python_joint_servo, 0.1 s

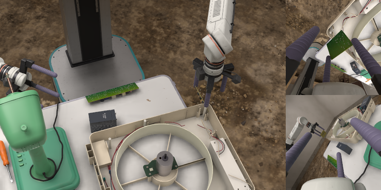R joints 130 89 28 113 36 -30 56, 620 -312 236, 70 71 -7, 72 -70 1, 116. L joints 92 32 87 64 57 105 55, 767 232 169, 6 1 -100, 83 -56 4, 98. Torso joints 646. Camera 1512 -352 1353, -55 24 -80, 36 93 3
right.servo_j([2.270, 1.557, 0.488, 1.975, 0.625, -0.522, 0.972])
right.gripper.move(0.116)
left.servo_j([1.611, 0.560, 1.526, 1.121, 0.993, 1.835, 0.965])
left.gripper.move(0.098)
torso.move(0.646)

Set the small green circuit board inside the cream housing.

right.servo_j([2.270, 1.558, 0.488, 1.974, 0.625, -0.524, 0.973])
left.servo_j([1.542, 0.575, 1.641, 0.961, 1.138, 1.751, 0.817])
left.gripper.move(0.090)
